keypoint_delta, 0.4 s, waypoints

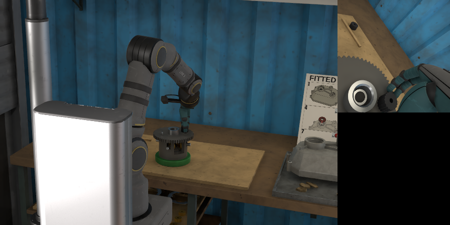R 65 636 1781, 0 100 0, 7 0 100, 32, tips 10 17 104, 20 62 105, 5 61 105. Base. Camera 760, 1 31 95, 100 -2 0

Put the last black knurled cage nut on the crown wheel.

R500488501498501494499501505t503497500i500503500m500503500 B500500500
